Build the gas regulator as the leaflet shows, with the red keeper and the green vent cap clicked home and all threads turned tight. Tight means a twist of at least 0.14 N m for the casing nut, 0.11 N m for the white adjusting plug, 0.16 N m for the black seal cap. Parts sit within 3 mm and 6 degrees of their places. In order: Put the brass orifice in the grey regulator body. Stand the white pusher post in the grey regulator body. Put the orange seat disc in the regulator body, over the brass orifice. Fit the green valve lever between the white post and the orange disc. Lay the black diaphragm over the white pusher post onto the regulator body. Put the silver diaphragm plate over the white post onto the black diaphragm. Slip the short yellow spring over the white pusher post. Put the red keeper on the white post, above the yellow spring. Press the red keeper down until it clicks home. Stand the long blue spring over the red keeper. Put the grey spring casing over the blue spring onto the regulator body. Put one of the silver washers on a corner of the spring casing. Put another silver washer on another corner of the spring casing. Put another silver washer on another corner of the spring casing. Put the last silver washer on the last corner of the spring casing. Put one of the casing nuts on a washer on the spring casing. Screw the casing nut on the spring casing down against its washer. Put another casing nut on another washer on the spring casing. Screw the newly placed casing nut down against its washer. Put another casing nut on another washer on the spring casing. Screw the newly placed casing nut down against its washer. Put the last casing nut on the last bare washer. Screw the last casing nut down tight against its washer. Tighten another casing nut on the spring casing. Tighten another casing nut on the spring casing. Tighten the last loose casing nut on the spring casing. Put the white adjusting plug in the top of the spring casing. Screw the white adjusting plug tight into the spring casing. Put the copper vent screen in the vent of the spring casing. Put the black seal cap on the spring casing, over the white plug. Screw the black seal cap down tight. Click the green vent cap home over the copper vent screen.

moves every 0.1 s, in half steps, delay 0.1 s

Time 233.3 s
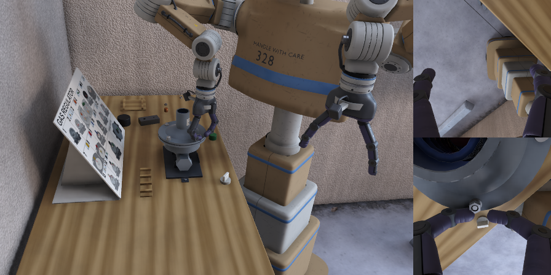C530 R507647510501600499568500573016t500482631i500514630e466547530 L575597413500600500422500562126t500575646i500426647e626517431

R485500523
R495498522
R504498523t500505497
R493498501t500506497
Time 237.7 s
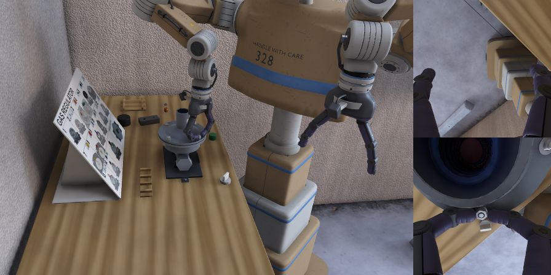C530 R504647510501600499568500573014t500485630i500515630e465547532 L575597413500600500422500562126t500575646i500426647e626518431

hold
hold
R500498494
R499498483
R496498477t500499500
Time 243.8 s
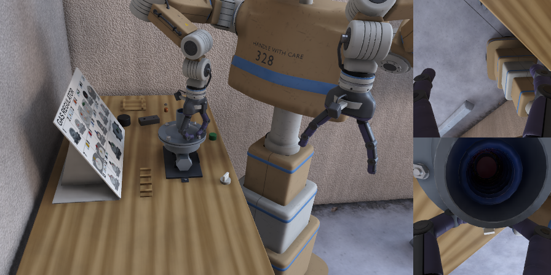C530 R500647510501600500568500573015t500487629i500518631e462548535 L575597414500600500422500562126t500575646i500426647e626518431

R519498494i500497499
R521498488
R519498482
R509498479i500495499
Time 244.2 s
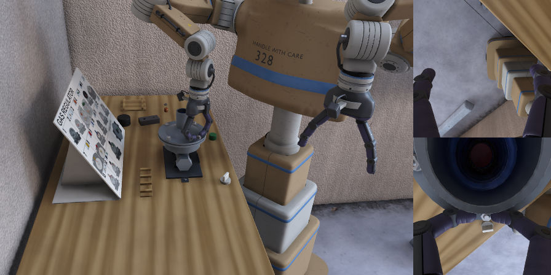C530 R503647509501600500568500573017t500485630i500519631e464548532 L575597414500600500422500562126t500575646i500426647e626518431

R497498481
R508498504i500494498
R528500534i500492498e512498487
R528500536i500493498
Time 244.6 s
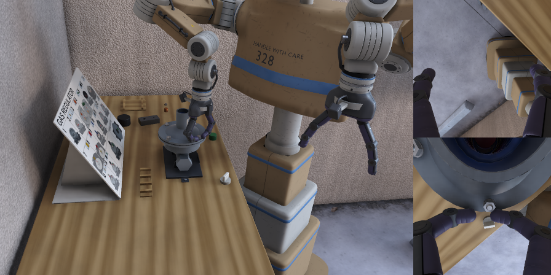C530 R505647508501600499568500573015t500484630i500516631e465548530 L575597413500600500422500562126t500575646i500426647e626518431

R507498515i500499500
R491500508t500503499i500502501
R485500510i500503501
R484498509t500503499
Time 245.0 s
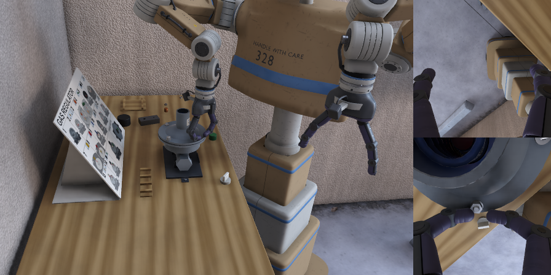C530 R506647510501600499568500573015t500482631i500514630e466547530 L575597413500600500422500562126t500575646i500426647e626517431

R486498502t500504499
R490498498i500501500
hold
hold
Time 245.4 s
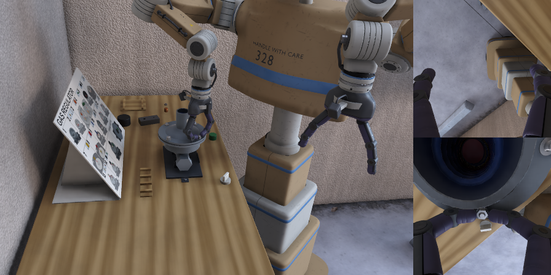C530 R504647510501600499568500573013t500485630i500515631e464547532 L575597413500600500422500562126t500575646i500426647e626517431

R501480502t500497500i500502500
R501456502t500495500i500503500
R501424504
R500398506t500498500
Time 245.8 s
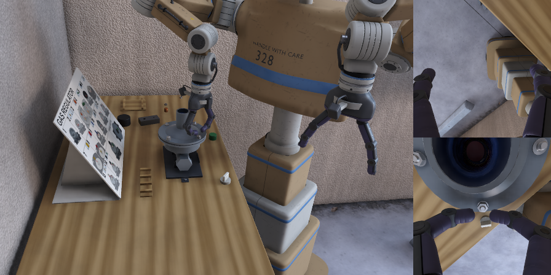C530 R504641510501600499568500573019t500482630i500517631e464544533 L575597413500600500422500562126t500575646i500426647e626517431

R495384504500502500500e503416553
R483384504499506498500e503420568
R447420506500520500500
R410464508502536499500
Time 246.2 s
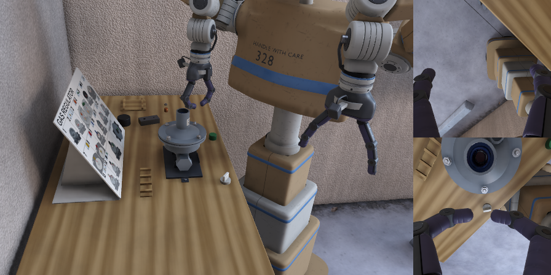C530 R501618510501600497571501571021t500481630i500518631e465527544 L575597413500600500422500562126t500575646i500426647e626518431

R392512521502546499500
R399544538500550500500
R425556566501550502500
R448556591501550502500
